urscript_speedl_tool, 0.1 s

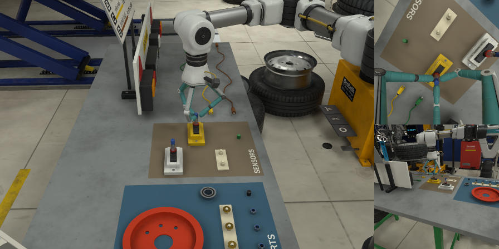R 22 601 891, 0 100 0, -99 0 -15, 16, tips 0 -14 167, 12 7 167, -12 7 168. Base. Camera 652, -1 56 83, 100 1 0

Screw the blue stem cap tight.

speedl(in_tool([0.000, 0.000, 0.000, 0.00, 0.00, 0.00]), a=5)
rq_move(232)
set_thumb([0.000, 0.000, 0.000])
set_index([0.000, 0.000, 0.000])
set_middle([0.000, 0.000, 0.000])
set_base([0.000, 0.000, 0.00])
